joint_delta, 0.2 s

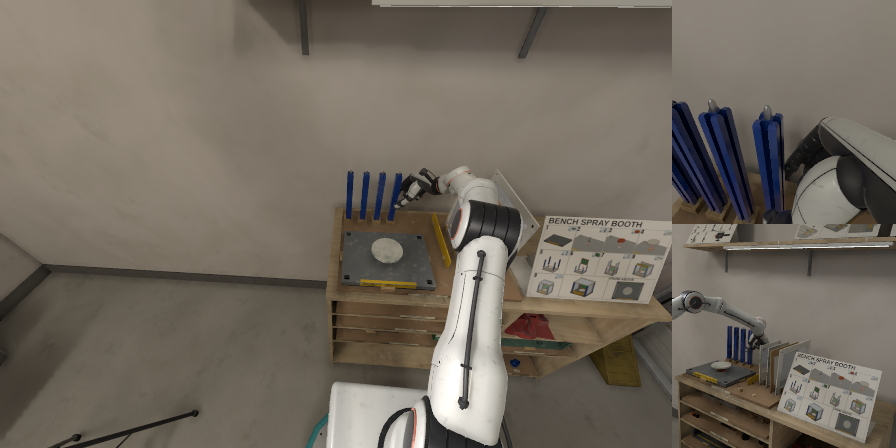R joints 16 58 57 43 53 -52, 882 -28 154, 1 58 -82, 100 -2 0, 27, tips 21 33 177, 22 100 178, 9 62 105, -14 57 93, -30 56 84. Torso joints 551. Base. Camera 25 163 821, 72 6 -70, 8 -100 0

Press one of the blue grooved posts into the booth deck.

R496496509506493499501t501500500i500500500m500500500r500501499l501500500 B500500500
